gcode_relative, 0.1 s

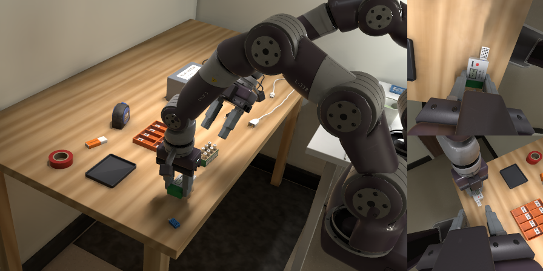R 461 92 171, 8 62 -78, 99 -12 0, 46. L 477 204 46, 1 -10 -99, -99 -16 1, 39. Camera 16 866 731, 44 -71 -55, -81 -58 11

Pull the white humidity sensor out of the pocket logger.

T1 G91 G1 X1.1 Y7.8 Z0.0
T2 G91 G1 X1.3 Y0.7 Z14.3 A0.0 B-0.1 C-2.8 S28.4
